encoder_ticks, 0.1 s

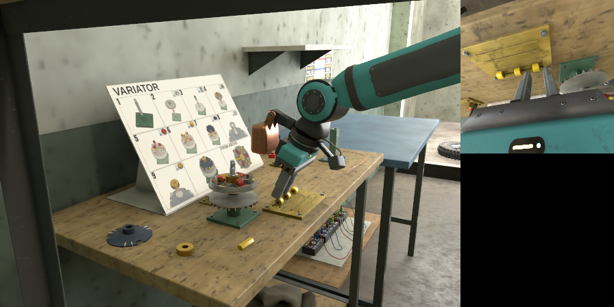R joints 30 -18 129 3 46 -8, 477 -232 44, 37 -17 -91, 41 91 0, 24. Camera 455 563 344, 16 -95 -26, -99 -16 -2
2391,1839,3514,2083,2568,1962,24

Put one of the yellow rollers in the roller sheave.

2391,1846,3526,2084,2549,1962,24
